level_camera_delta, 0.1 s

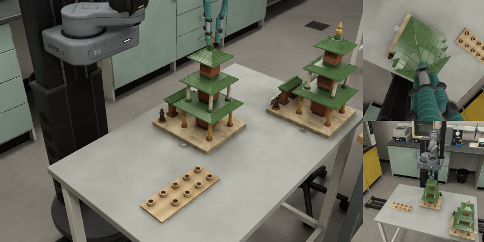R 93 514 1193, 0 100 0, 54 -1 -84, 21. Camera 856, 0 57 82, 100 0 0

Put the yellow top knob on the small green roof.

R500506500500500500496
